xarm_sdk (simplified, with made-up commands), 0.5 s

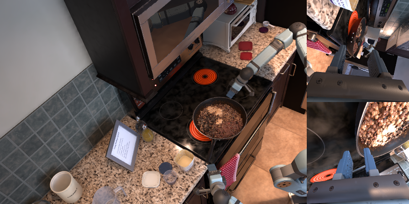R 456 -517 89, 55 6 -84, 47 80 37, 27. L 689 2 141, 6 -95 -31, -5 -31 95, 50. Camera 792 646 1450, 8 -66 -74, -98 8 -18
right.set_servo_cartesian([456.3, -516.6, 89.3, 156.3, 24.2, 139.5])
right.set_gripper_position(245)
left.set_servo_cartesian([689.3, 2.0, 140.5, 107.9, -3.8, 2.6])
left.set_gripper_position(451)

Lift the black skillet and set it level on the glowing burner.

right.set_servo_cartesian([457.2, -518.9, 85.2, 156.3, 24.1, 138.7])
left.set_servo_cartesian([690.4, -1.1, 139.3, 107.9, -3.8, 2.4])
